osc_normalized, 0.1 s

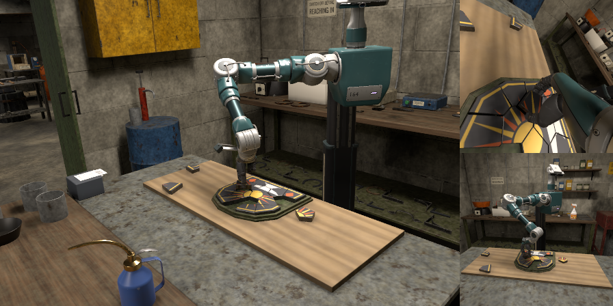R 212 -474 69, 0 0 -100, -100 -3 0, 44, tips 15 15 125, 24 73 126, 6 75 125, -10 42 56, -22 42 51. Base. Camera 1536 -539 636, -95 2 -32, 4 100 -6

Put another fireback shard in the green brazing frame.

[0.002, 0.001, -0.008, 0.001, -0.004, -0.002, 0.39, 0.000, 0.000, 0.000, 0.000, 0.000, 0.000, 0.000, 0.000, 0.000, 0.000, 0.000, 0.000, 0.000, 0.000, 0.000, 0.000, 0.000, 0.000]
